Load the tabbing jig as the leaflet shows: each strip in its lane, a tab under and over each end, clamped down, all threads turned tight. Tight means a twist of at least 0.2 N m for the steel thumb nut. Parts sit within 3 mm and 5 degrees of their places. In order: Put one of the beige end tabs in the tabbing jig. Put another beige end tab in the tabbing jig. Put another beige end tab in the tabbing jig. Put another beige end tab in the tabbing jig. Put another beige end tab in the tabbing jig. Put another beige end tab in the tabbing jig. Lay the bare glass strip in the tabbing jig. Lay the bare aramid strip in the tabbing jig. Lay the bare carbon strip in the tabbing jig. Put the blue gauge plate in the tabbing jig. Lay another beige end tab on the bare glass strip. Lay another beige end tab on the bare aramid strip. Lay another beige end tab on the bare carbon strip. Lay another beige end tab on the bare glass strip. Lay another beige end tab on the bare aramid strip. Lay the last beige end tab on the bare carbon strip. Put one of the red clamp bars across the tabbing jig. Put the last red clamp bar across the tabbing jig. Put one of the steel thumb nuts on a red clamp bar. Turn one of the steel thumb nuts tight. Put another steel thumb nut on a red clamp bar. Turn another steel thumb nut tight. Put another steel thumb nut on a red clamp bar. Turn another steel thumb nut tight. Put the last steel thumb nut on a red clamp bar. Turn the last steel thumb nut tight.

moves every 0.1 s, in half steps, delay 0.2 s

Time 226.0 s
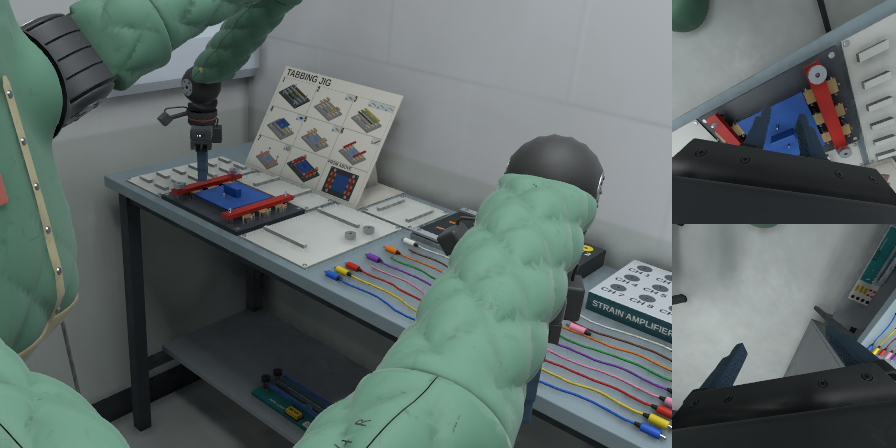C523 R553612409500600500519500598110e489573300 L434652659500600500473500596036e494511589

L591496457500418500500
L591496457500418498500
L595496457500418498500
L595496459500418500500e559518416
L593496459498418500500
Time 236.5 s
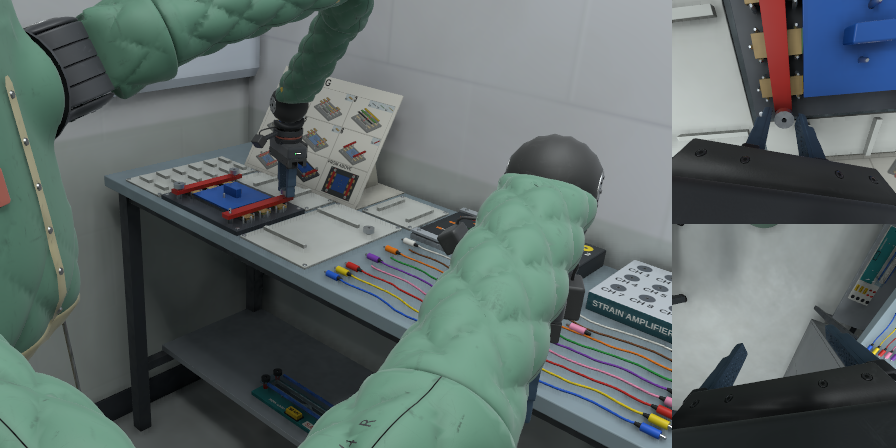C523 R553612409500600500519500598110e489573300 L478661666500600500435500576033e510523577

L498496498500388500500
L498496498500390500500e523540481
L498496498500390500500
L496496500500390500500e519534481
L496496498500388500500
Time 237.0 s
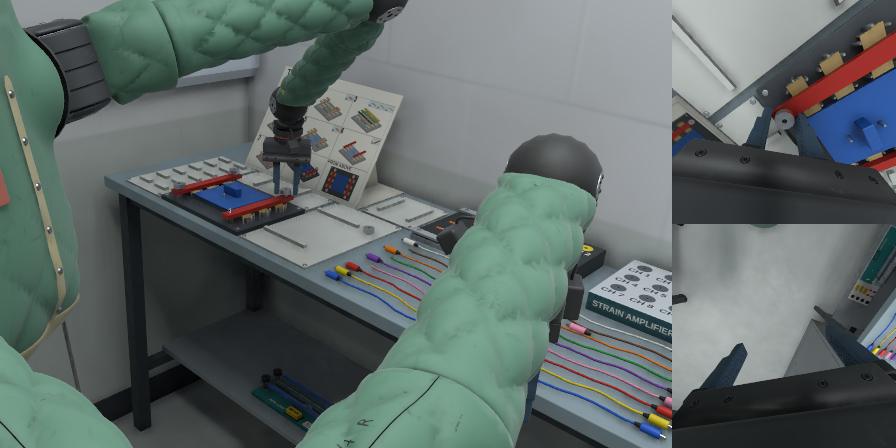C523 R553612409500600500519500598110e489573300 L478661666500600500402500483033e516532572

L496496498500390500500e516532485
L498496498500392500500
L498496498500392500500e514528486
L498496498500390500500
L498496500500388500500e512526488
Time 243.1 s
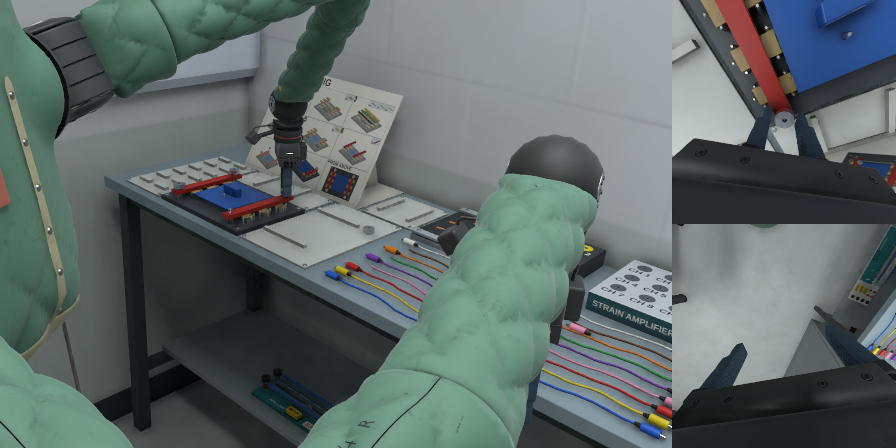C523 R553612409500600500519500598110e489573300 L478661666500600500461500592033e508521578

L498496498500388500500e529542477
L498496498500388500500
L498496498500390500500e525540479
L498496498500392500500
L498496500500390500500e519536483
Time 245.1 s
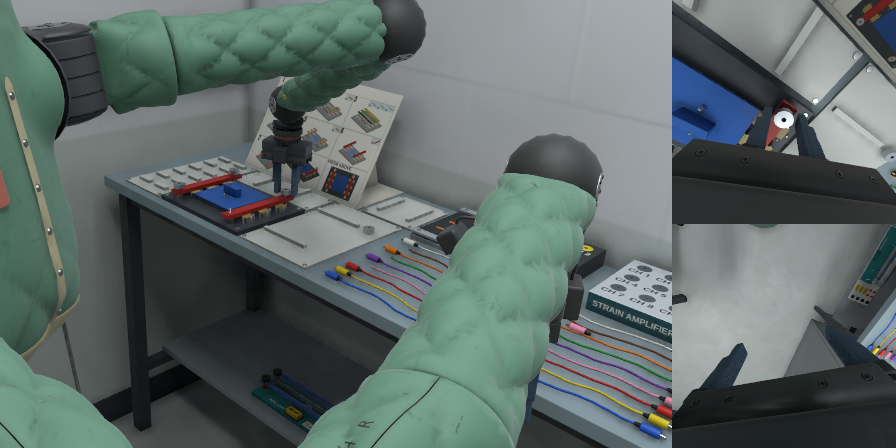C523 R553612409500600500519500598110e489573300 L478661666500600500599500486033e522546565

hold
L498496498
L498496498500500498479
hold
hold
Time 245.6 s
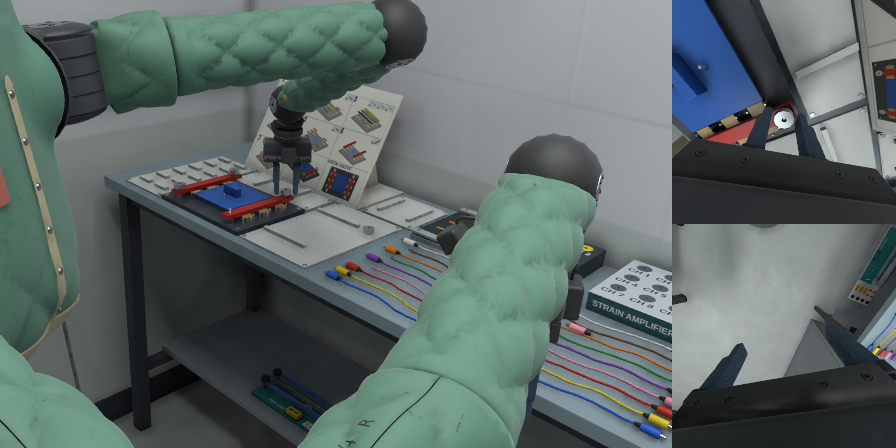C523 R553612409500600500519500598110e489573300 L478661666500600500599500514033e522547565

hold
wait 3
L498498498500546500500e500502500
L498498498500594500500
L498498498500610500500e500498500
L498498498500612500500
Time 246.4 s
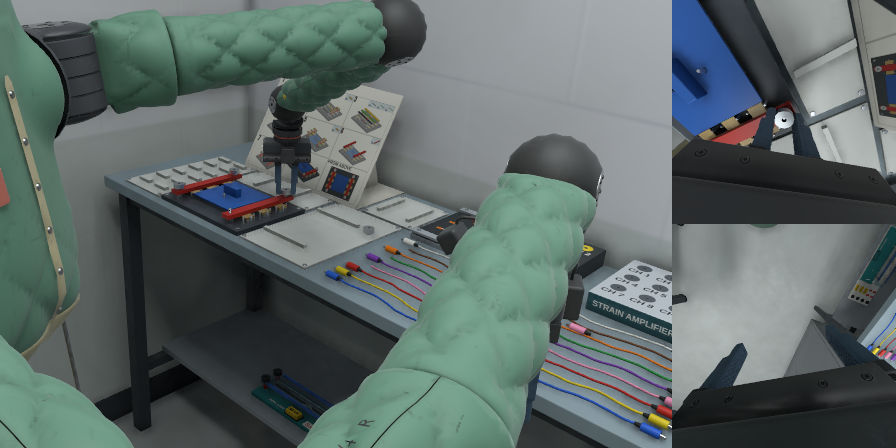C523 R553612409500600500519500598110e489573300 L478661666500600500600500491024e522545566

L498498498500610500500e498494502
L498498498500610500500
L498498498500608498500e496492504
L498498498500608498500
L498498498500610500500e496490504
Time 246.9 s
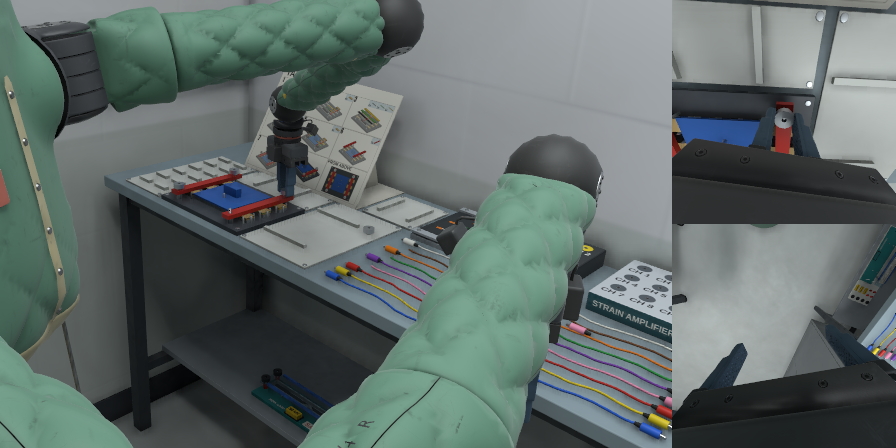C523 R553612409500600500519500598110e489573300 L478661666500600500542500409024e520542567

L498496498500612500500
L498496498500610500500
L498496498500612500500e494488506
L498496498500610500500
L498496498500612500500e492486508
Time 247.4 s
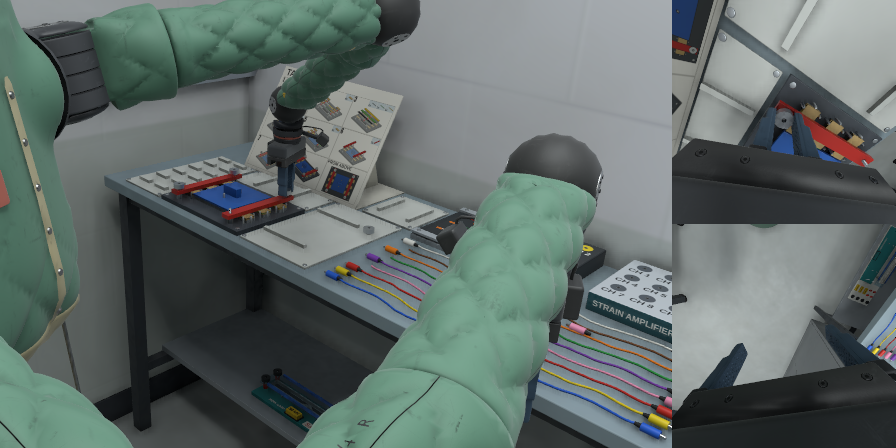C523 R553612409500600500519500598110e489573300 L478661666500600500443500418023e518537569

L498496498500612500500
L498496498500610500500e490486510
L498496498500608500500
L498496498500610500500e486480512
L498496498500610500500
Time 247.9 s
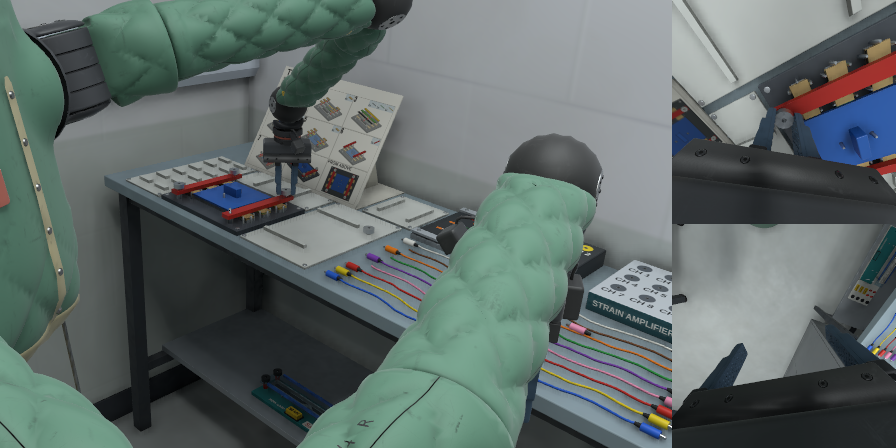C523 R553612409500600500519500598110e489573300 L478661666500600500400500508023e515530573

L498496498500610500500e483478517
L498496498500608500500
L498496498500610500500e479478519
L498496498500612500500
L498496498500610500500e473474523
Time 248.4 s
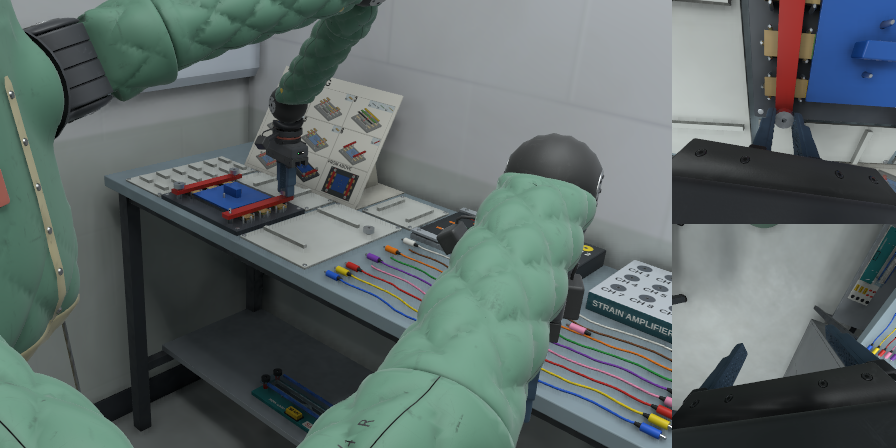C523 R553612409500600500519500598110e489573300 L478661666500600500457500590023e508521578

L498496498500610500500
L498496498500604500510
L498496498500564500500e480486515
L498496498498520498500
hold
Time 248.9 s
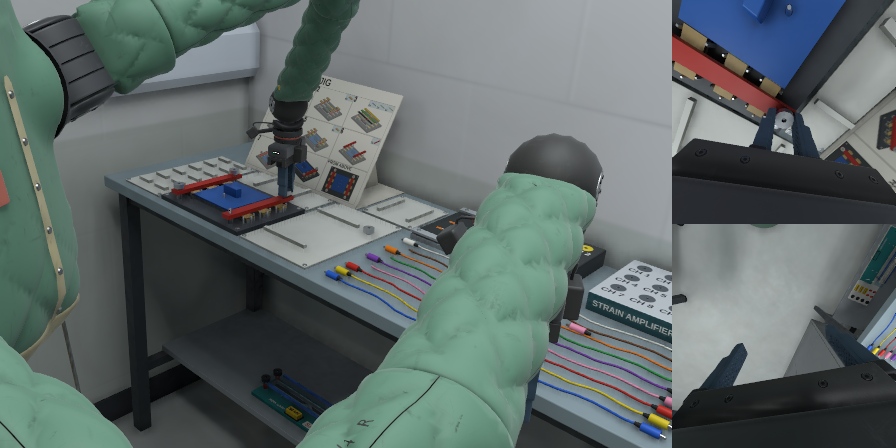C523 R552612409500600500519500598110e489573300 L478661666500600500551500586023e499512585

L498496498500500500500
hold
hold
hold
L496496500500454500500
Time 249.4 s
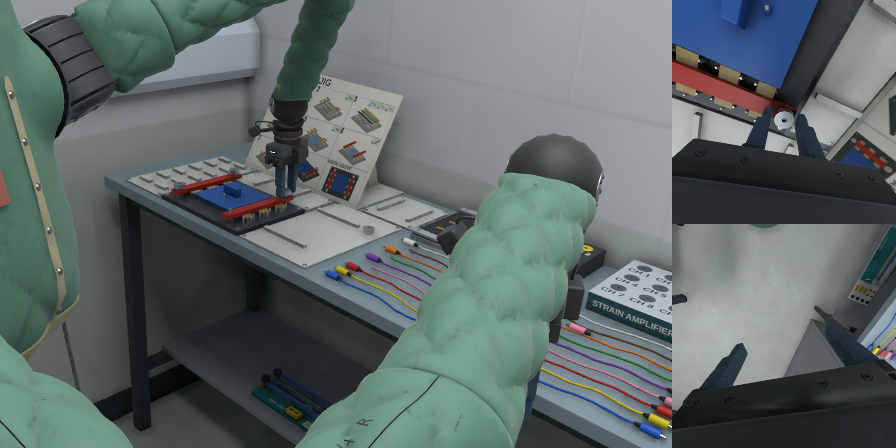C523 R553612409500600500519500598110e489573300 L478662665500600500554500584033e499512585

L496496500500408500500
L498496498500390500500e549550466
L500496498500388500500
L498496498500390500500e539550473
L496498498500392500500
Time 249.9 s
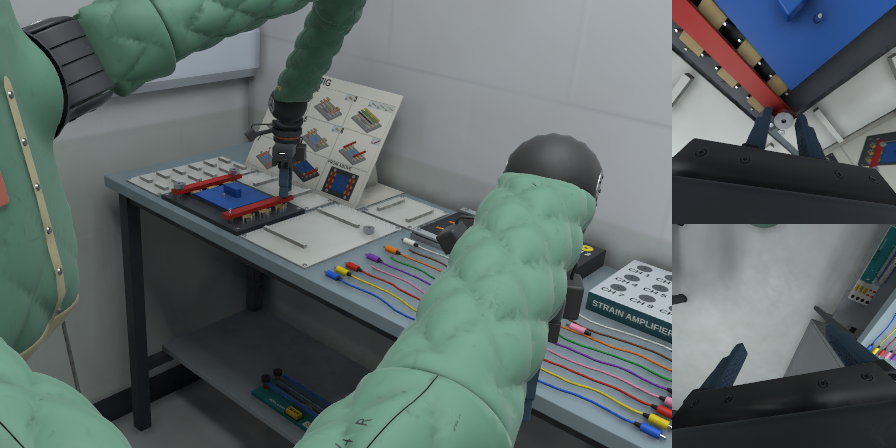C523 R553612409500600500519500598110e489573300 L478661666500600500492500600033e507520579

L498496498500392500500e529542477
L498496498500388500500
L498496498500388500500e525540479
L498496500500390500500
L498496500500392500500e521536481
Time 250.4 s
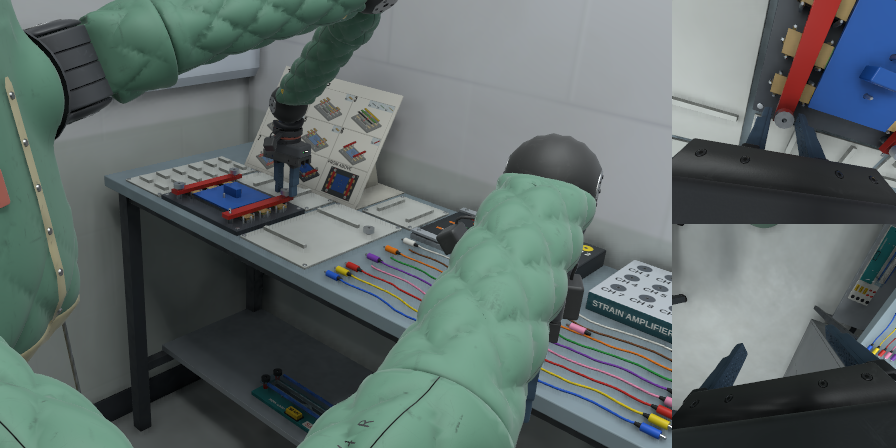C523 R552612409500600500519500598110e489573300 L478661666500600500409500542033e514529573

L496496498500392500500
L496496498502388500500e517532483
L498498498502390500500
L500496498500390498500e515530483
L498496498500392498500e512526488
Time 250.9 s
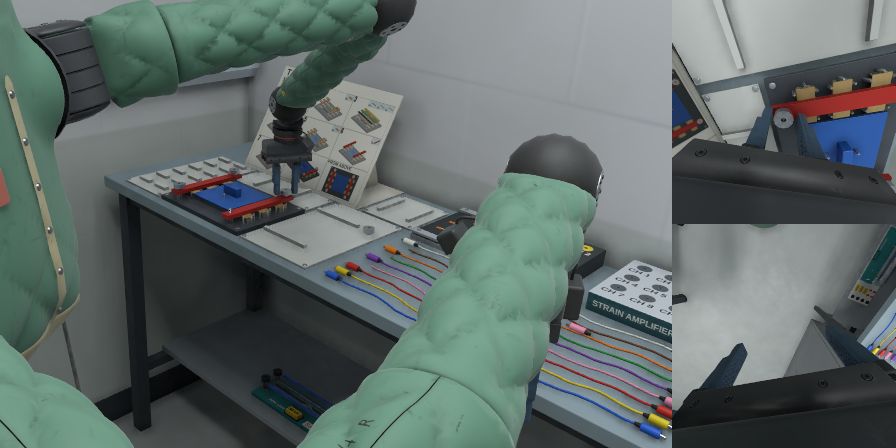C523 R553612409500600500519500598110e489573300 L477661666500600500418500443033e518536570

L496496498500390500500
L498496500500390500500e512528488
L498496500500388500500
L498496498500390500500e510524490
L496496498500392500500
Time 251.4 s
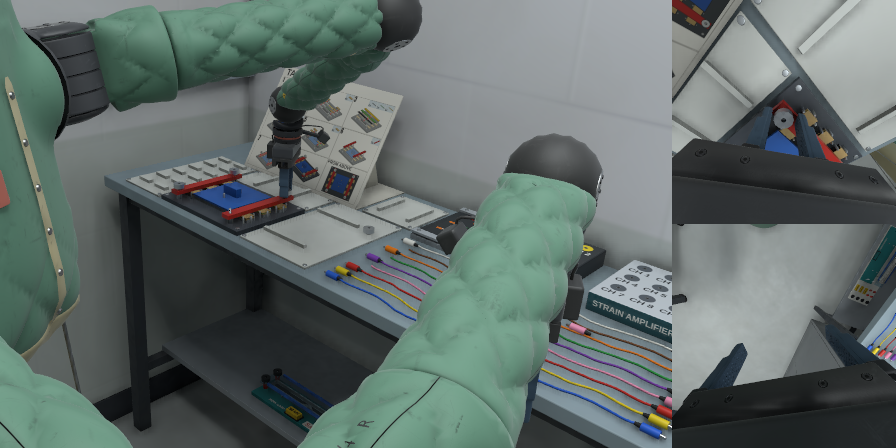C523 R553612409500600500519500598110e489573300 L478661666500600500507500400033e521542567

L498496498500390500500e508522492
L498496498500390500500
L498496498500392500500e508518490
L498498498500390500500
L498496500500398500500e506516492
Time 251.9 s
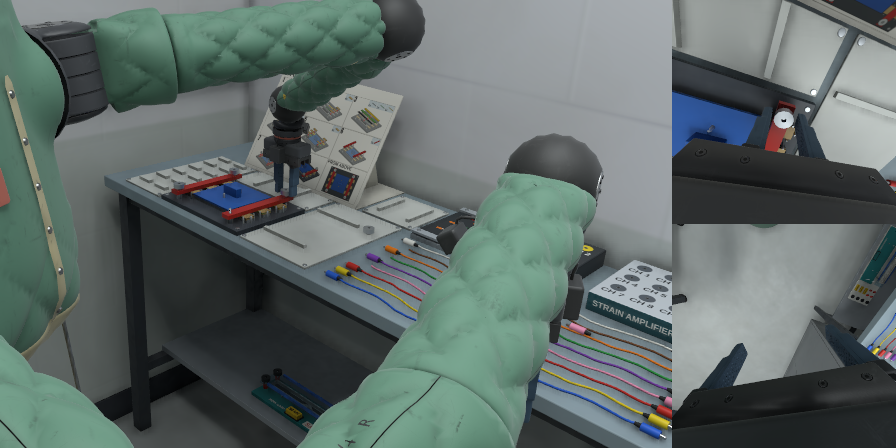C523 R553612409500600500519500598110e489573300 L478661666500600500590500456033e522545566

L498496500500436500500
hold
hold
L498496498500500500479
hold
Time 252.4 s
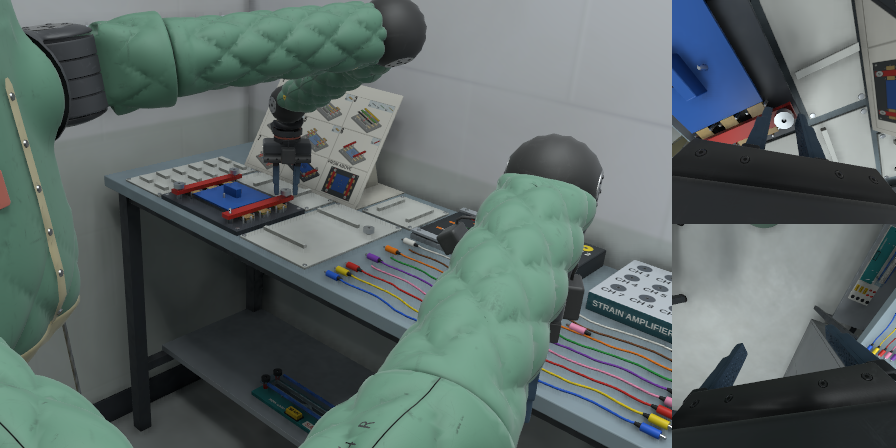C523 R553612409500600500519500598110e489573300 L478661666500600500599500514033e522546565

hold
hold
hold
hold
L498496498500546500500
L498496498500594500500e500498500
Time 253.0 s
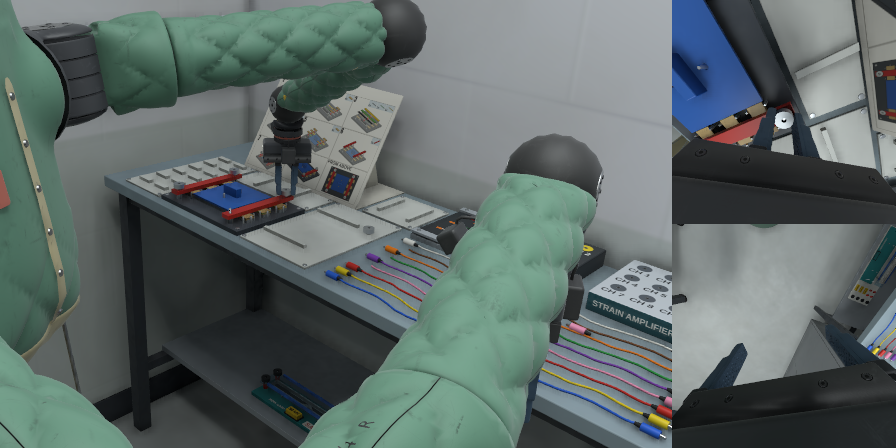C523 R553612409500600500519500598110e489573300 L478661666500600500599500514023e522546565

L498496498500610500500
L498496498500610498500
L498496498500610498500e498494502
L498496498500610498500
L498496498500608498500e498494502
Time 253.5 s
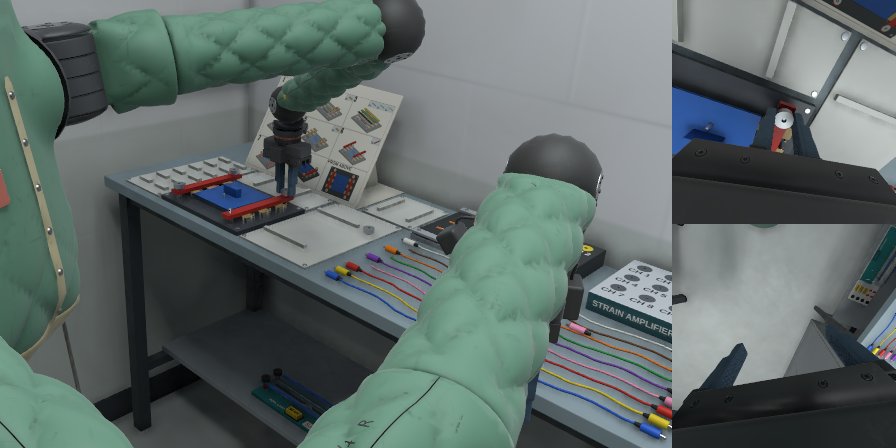C523 R553612409500600500519500598110e489573300 L478662666500600500567500426023e521544566

L498496498500612498500e496490504
L498496498500612498500
L498496498500612498500e496490504
L498496498500612500500e494486506
L498496498500610500500
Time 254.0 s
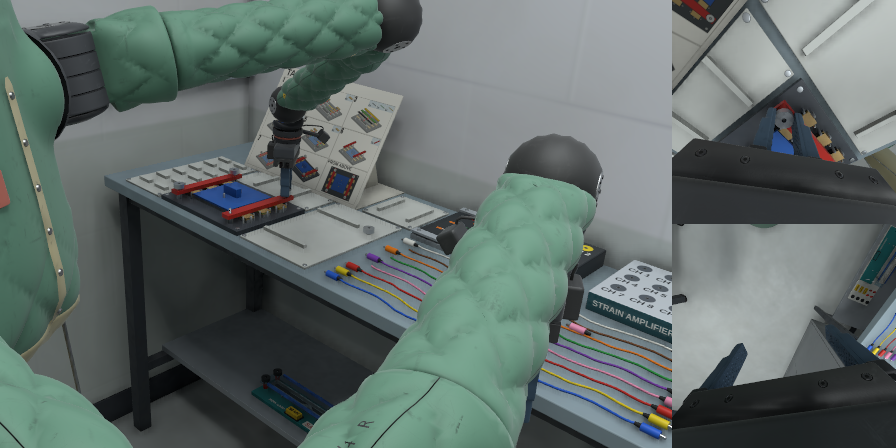C523 R553612409500600500519500598110e489573300 L478662666500600500470500405023e520540568

L498496498500610500500e494488506
L498496498500610500500
L498496498500610500500e492488508
L498496498500612500500
L498496498500608500500e490484510
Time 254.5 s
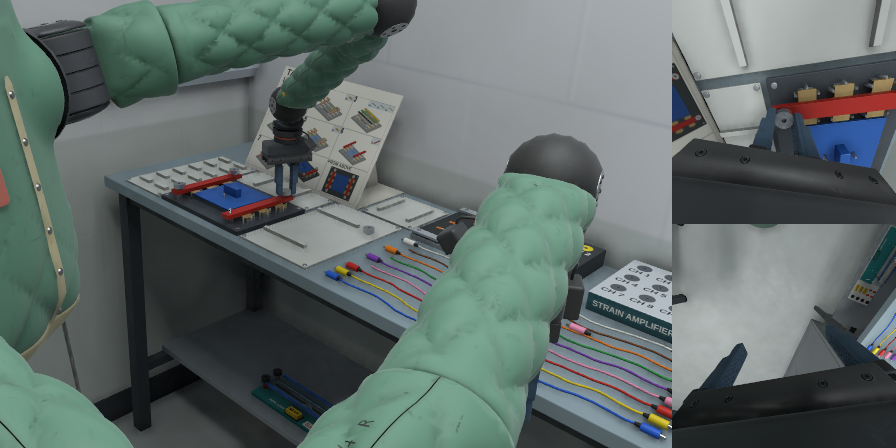C523 R553612409500600500519500598110e489573300 L478662666500600500402500478023e517534571

L498496498500610500500
L498496498500612500500e486484514
L498496498500612500500
L498496498500610500500e483480517
L498496498500610500500
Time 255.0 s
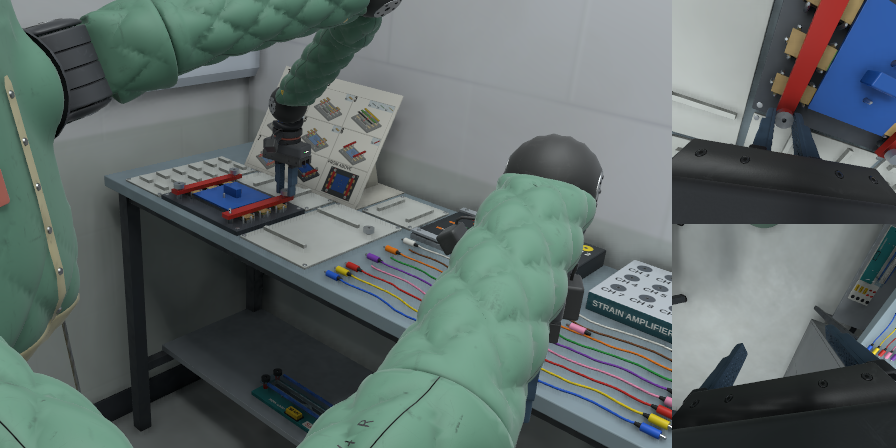C523 R553612409500600500519500598110e489573300 L478662666500600500431500573023e512526575

L498496498500610500500e477476521
L498496498500610500500
L498496498500610500500e471474523
L498496498500602500510
L498496498500564500500
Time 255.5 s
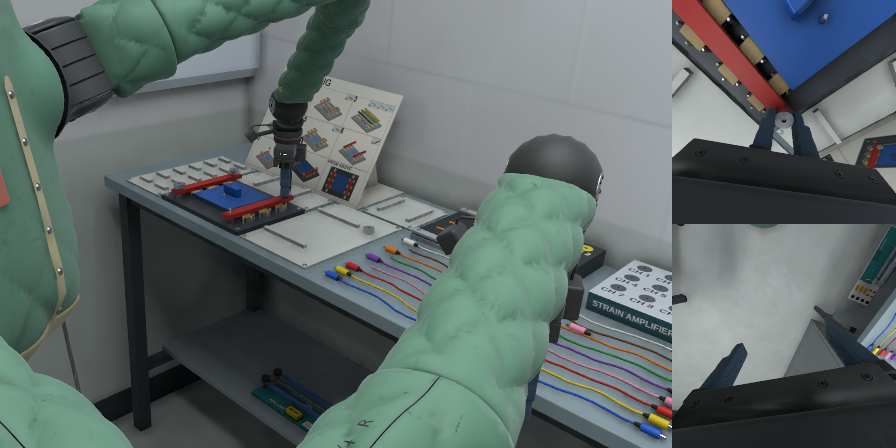C523 R553612409500600500519500598110e489573300 L478662666500600500528500596023e504517581

L498496498500522498500
hold
hold
hold
L496496498500454500500
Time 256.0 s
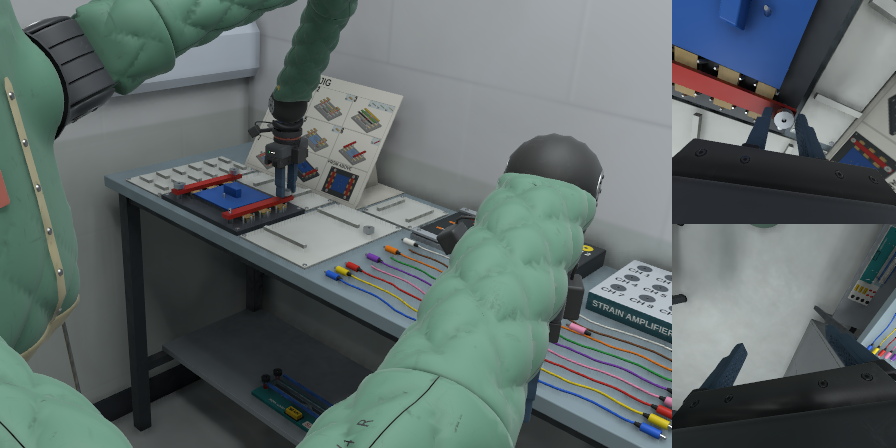C523 R553612409500600500519500598110e489573300 L478662666500600500554500584033e500513584

L496496498500408500500e543546473
L500496498500390500500
L500496498500390500500e539548473
L498498498498388500500
L496496500500390500500e531546477
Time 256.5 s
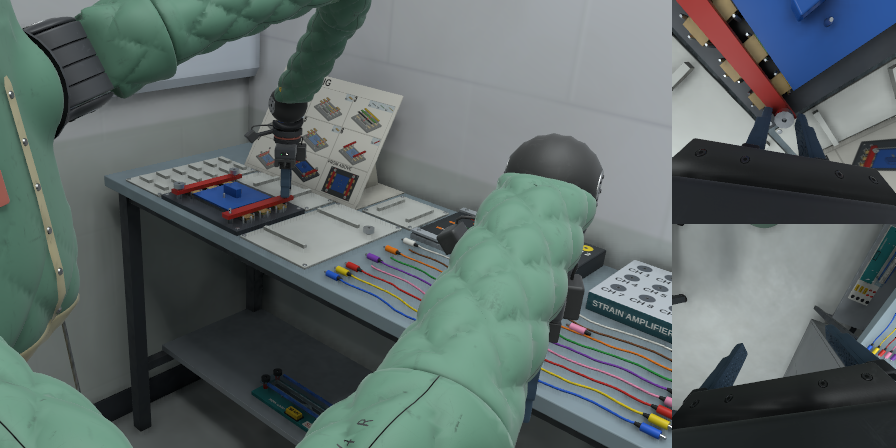C523 R553612409500600500519500598110e489573300 L478662666500600500481500598033e508521578

L496496500500392500500
L498496498500392498500e525538479
L498496498500390500500
L498496498500388500500e523538479
L498496498500392500500
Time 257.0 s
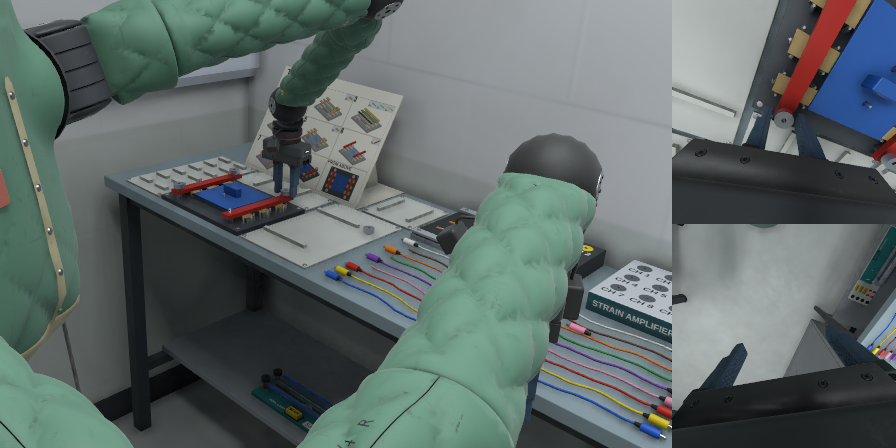C523 R552612409500600500519500598110e489573300 L478662666500600500406500533033e515531573

L496496498500388500500e517532483
L496496500500388500500
L498496498500390498500e514530488
L500498498500392500500
L498496498500388500500e514528486
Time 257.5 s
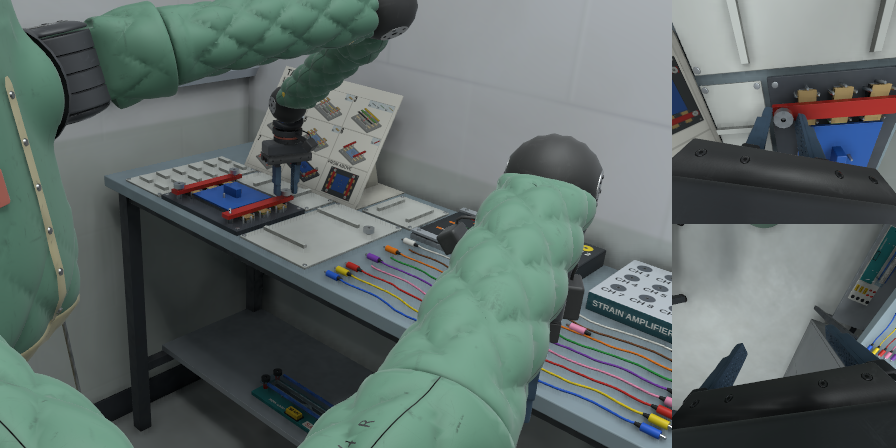C523 R553612409500600500519500598110e489573300 L477662666500600500423500436033e518537570

L498496500500390500500
L496496500500388500500e510524490
L498496498500390500500
L498496498500390500500e510522488
L498496498500390500500
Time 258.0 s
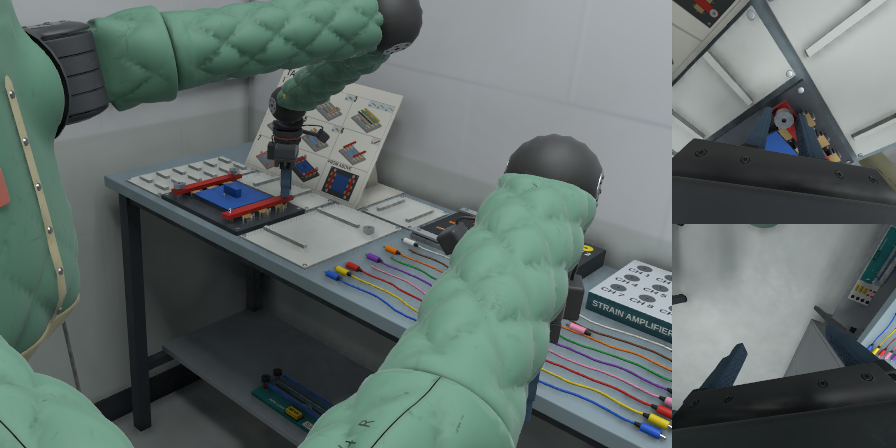C523 R553612409500600500519500598110e489573300 L478662666500600499517499401033e521542567

L498496498500388500500e508518490
L498496498500390500500
L496496500500392500500e508518490
L498496500500390500500
L498496498500398500500e508518490
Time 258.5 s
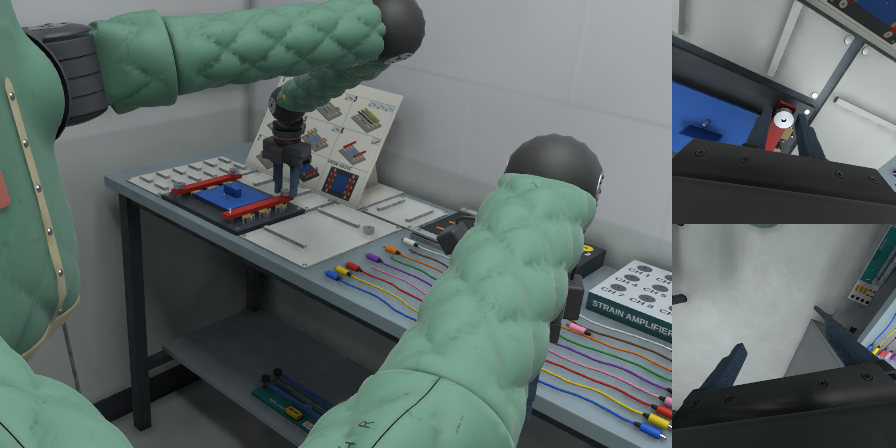C523 R553612409500600500519500598110e489573300 L477662666500600500594500466033e522545566

L498498498500436500500
L498496498
hold
L498496498500500500479
hold
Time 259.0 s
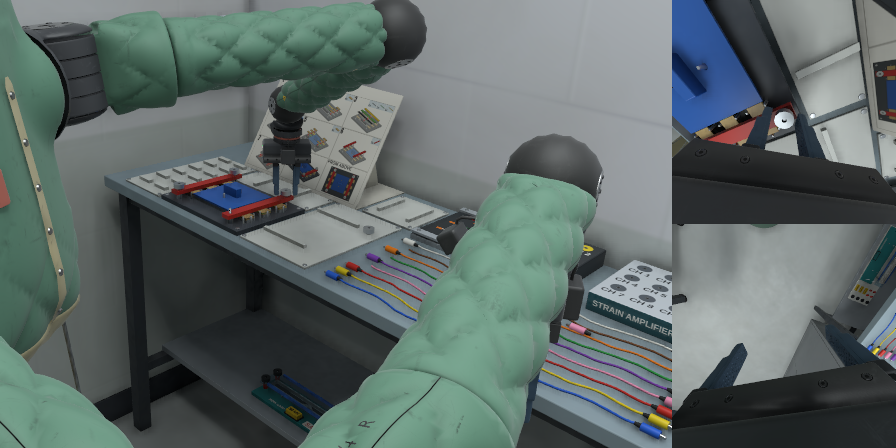C523 R553612409500600500519500598110e489573300 L478662666500600500599500514033e522547565

hold
hold
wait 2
L498496498500544500500
L498496498500586500500e500498500
L498496498500600500500
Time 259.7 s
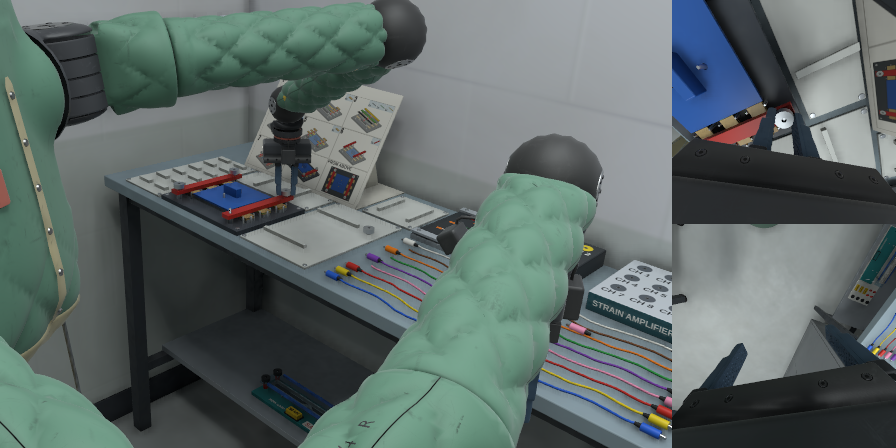C523 R553612409500600500519500598110e489573300 L478662666500600500600500510023e522547565

L498496498500604500500
L498496498500602500500e498496502
L498496498500604500500
L498496498500604498500
L498496498500600498500e498494502
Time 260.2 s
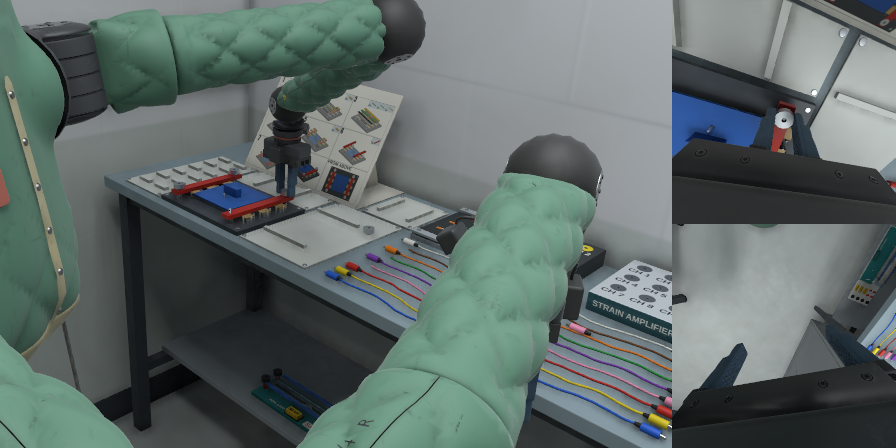C523 R553612409500600500519500598110e489573300 L478662666500600500565500424023e521544567

L498496498500604498500
L498496498500604498500e498492502
L498496498500602500500
L498496498500602500500e496490504
L498496498500602498500
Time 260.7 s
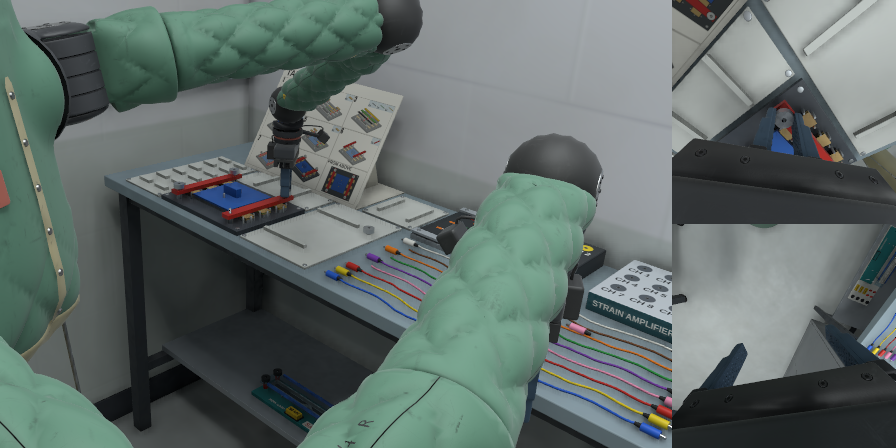C523 R553612409500600500519500598110e489573300 L478662666500600500474500403023e520541568

L498496498500602498500e494488506
L498496498500602500500
L498496498500604500500e492486508
L498496498500602500500
L498496498500602500500
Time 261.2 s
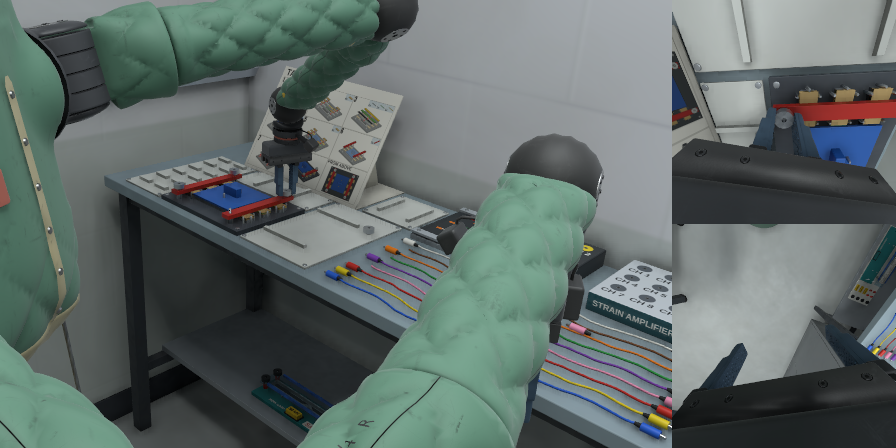C523 R553612409500600500519500598110e489573300 L478662666500600500406500467023e517535571

L498496498500604500500e490482508
L498496498500604498500
L498496498500604498500
L498496500500604500500e488484510
L498496498500604500500
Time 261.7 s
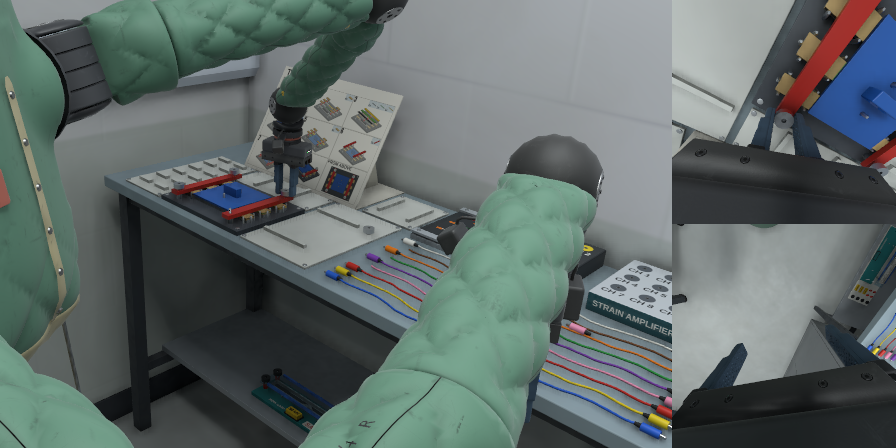C523 R553612409500600500519500598110e489573300 L478662666500600500419500558025e513528574

L498496498500596500500e484482515
L498496498500562500500
L498494498500522498500
hold
L498494498500500500500
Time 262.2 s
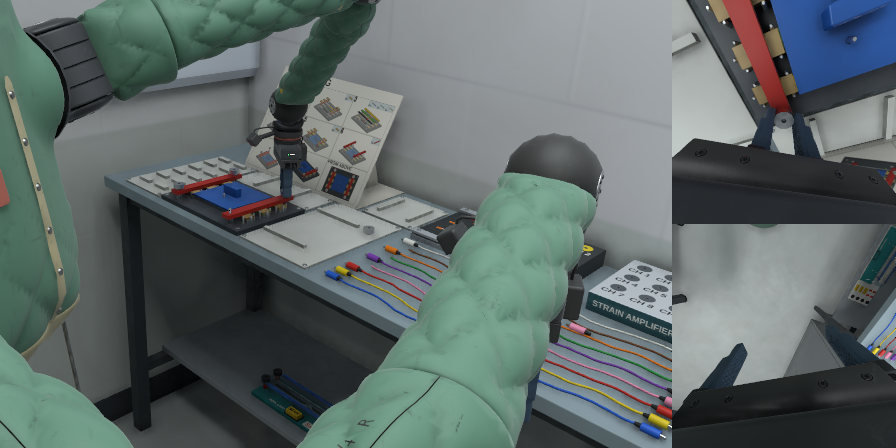C523 R552612409500600500519500598110e489573300 L478662666500600500480500598025e509522578

L498494498500506500500
L498494498500536500500
L498494498500568500500
L498496498500582500500e482482515
L496496498500590500500
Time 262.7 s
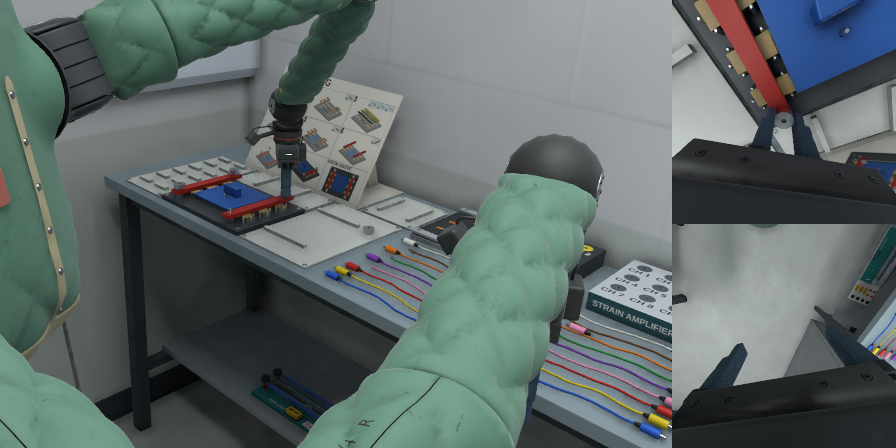C523 R553612409500600500519500598110e489573300 L478662666500600500500500600024e507520579

L496496498500590500500
L498496498500582500510
L500496498500550498508
L498494498500516500500
L496494498500502500500
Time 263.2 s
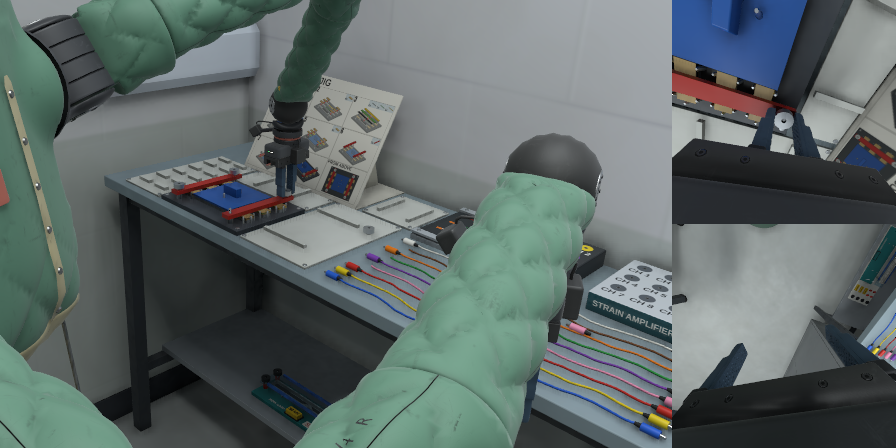C523 R552612409500600500519500598110e489573300 L478662666500600500570500572036e500513584

L498492498
L496470498e506492488
L500446496500494500503e513482474
L521448481500462500500e538496451
L547466466500426500500e564522430
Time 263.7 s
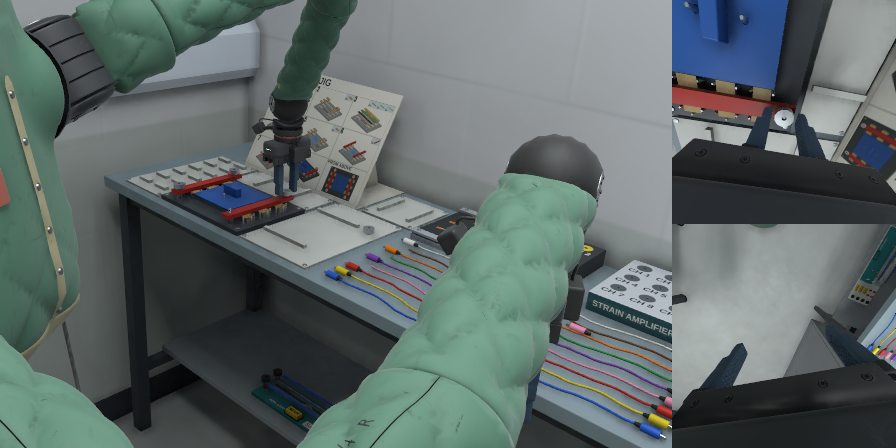C523 R553612409500600500519500598110e489573300 L477658666500600500571500570033e500509582

L561486458500412500500e572538424
L565494456500408500500e570544424
L561496458500410500500e562542426
L559498458500410500500e556542426
L561496456500410498500e552542426
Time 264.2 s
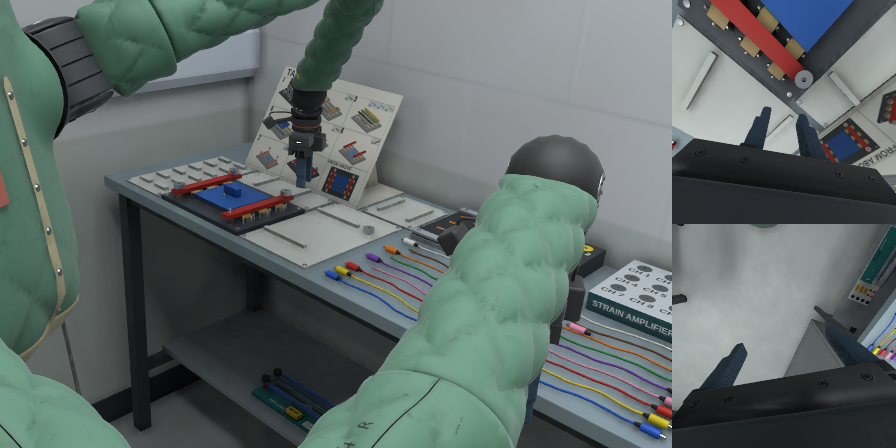C523 R553612409500600500519500598110e490573300 L492652656500600500508500600036e516515562

L565494454500408498500e551544420
L561496454498410500500e546544424
L563498454498410500500e540544429
L565498456500408500500e536542429
L563502458500410500500e532542431
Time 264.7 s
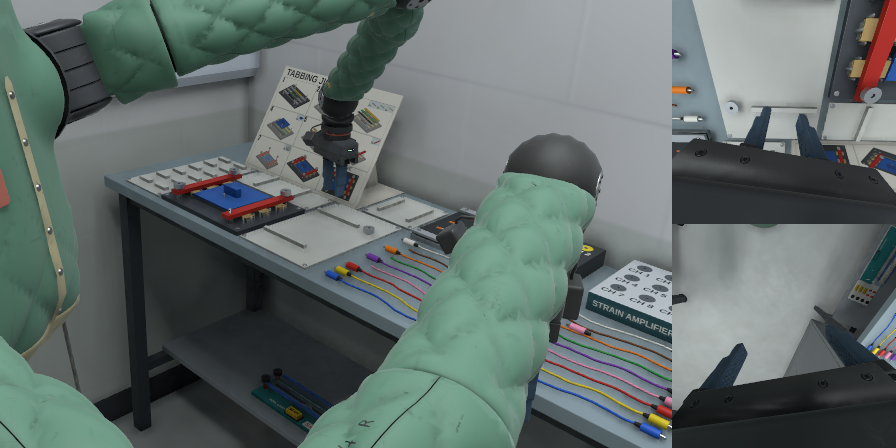C523 R553612409500600500519500598110e489573300 L509652644500600500429500571036e528523543

L559510458500410498500e528546439
L553520460500412498500e524548447
L531528475500434500500
L514532490500456500500
L500520498500478500500
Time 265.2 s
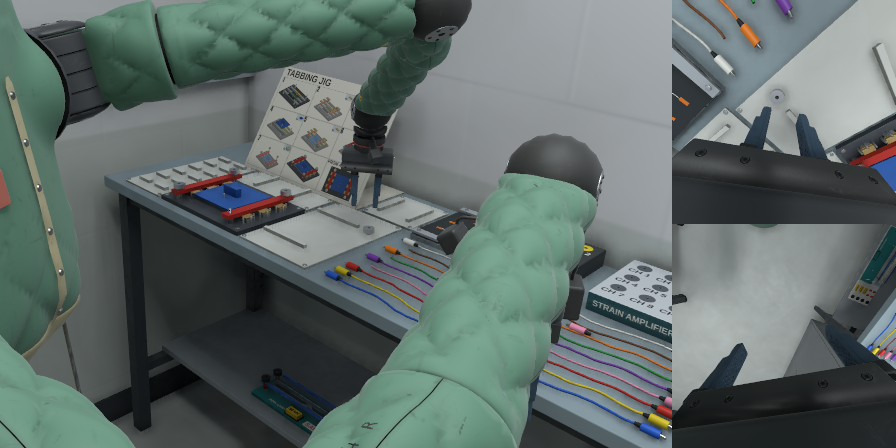C523 R553612409500600500519500598110e490573300 L526656633500600500400500496036e534532528

hold
L496494498500500498500
hold
hold
L498514500
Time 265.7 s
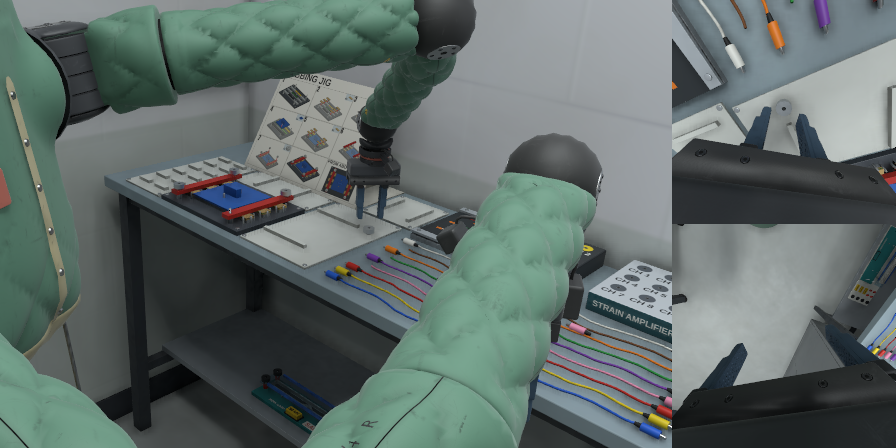C523 R552612409500600500519500598110e489573300 L527660633500600500402500482036e534535528

L498532500
L498536500
L498526498e504530502
L498516498e502522504
L498506498e502516500
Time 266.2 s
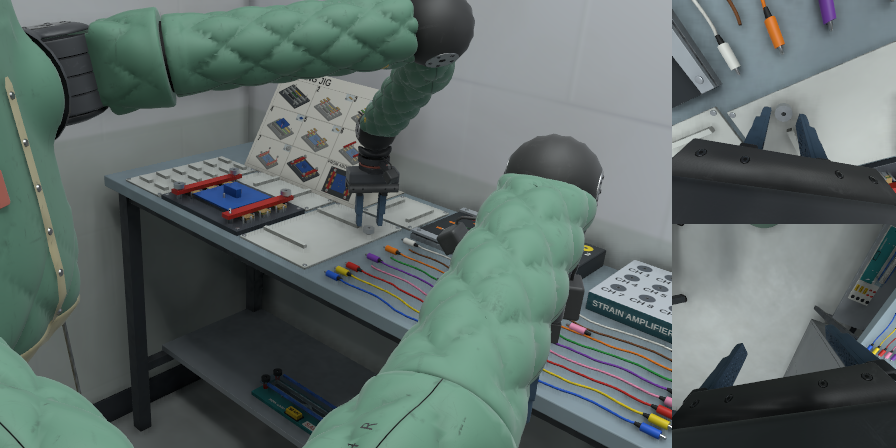C523 R553612409500600500519500598110e490573300 L527667633500600500402500482036e535540530

L498502496
L498498498500500500476
hold
hold
hold
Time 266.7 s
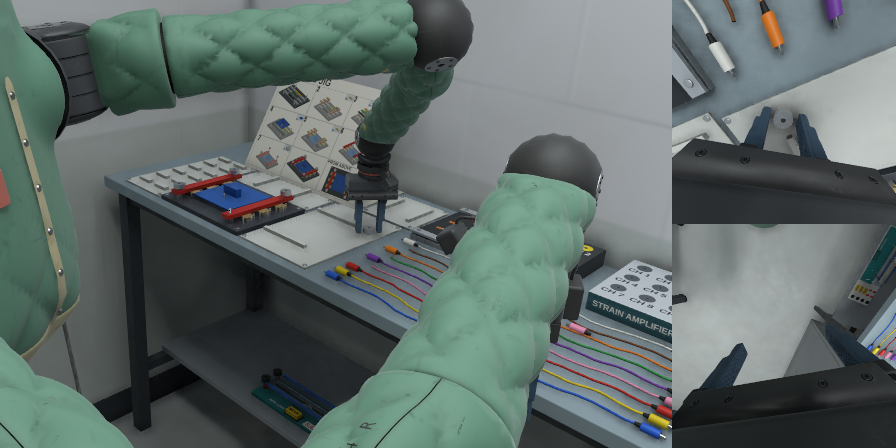C523 R553612409500600500519500598110e489573300 L527669633500600500402500482025e535541531

L498492498
L498468498500494500500
L494442498500480500500
L476430499500450500500e501478478
L456434499500420500500e500480486
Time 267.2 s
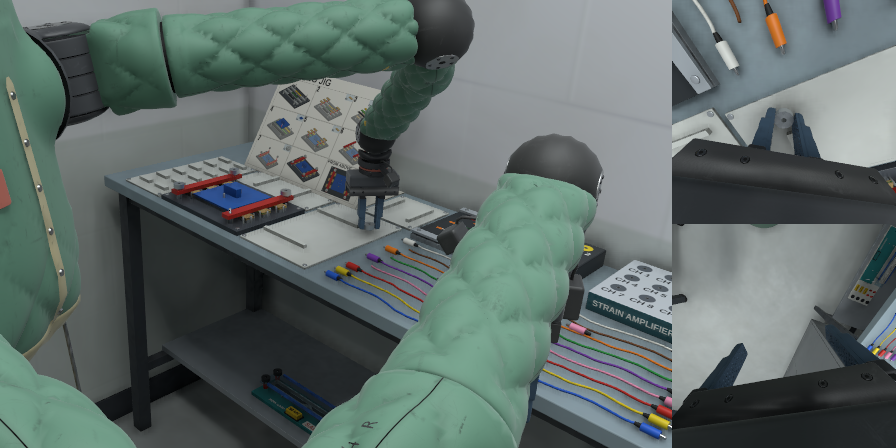C523 R553612409500600500519500598110e489573300 L527663633500600500403500476025e535537529

L438450502500408500500e500490492
L424468503500406500500e500500500
L418482501500406500500e500508506
L418486501500404500500e500510508
L416492501500404500500e500514512
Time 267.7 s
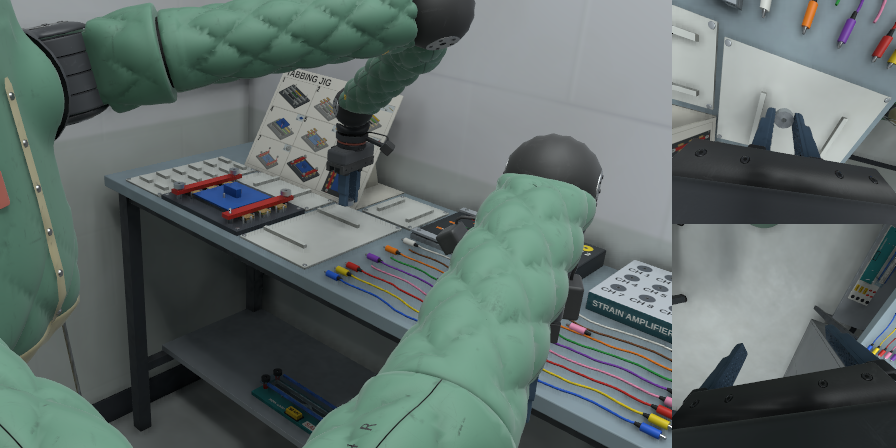C523 R552612409500600500519500598110e490573300 L510652633501600500453500412025e534532529

L416494501500406502500e499514518
L416496501500404502500e497514522
L416496501500404500500e497512522
L416496501500406500500e493512530
L416496501500406500500
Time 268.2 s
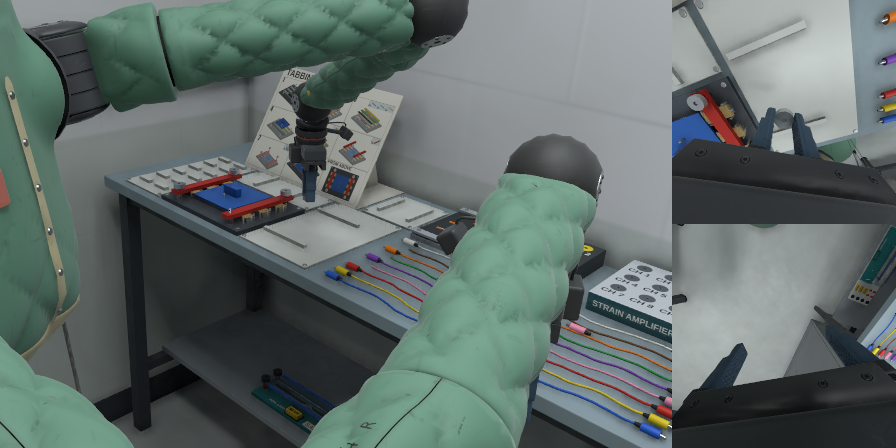C523 R553612409500600500519500598110e489573300 L487652634500600500541500409025e532532536

L414496501500404500500
L416496501500404500500
L416496501500404500500e487506538
L414498501500404502500e485504541
L418500501500408500500
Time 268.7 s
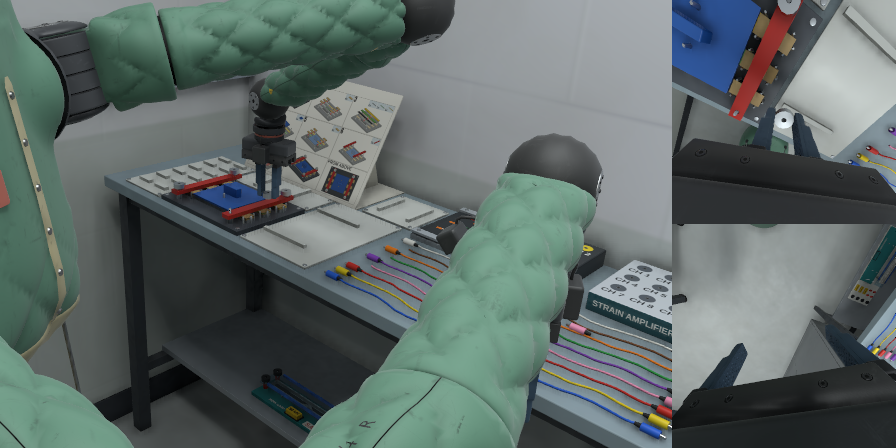C523 R553612409500600500519500598110e489573300 L465651634500600500597500476025e528533548

L422506501500408500500
L444516500500428500500
L470524499500454500500
L490516498500478500500
L498502498500492500500
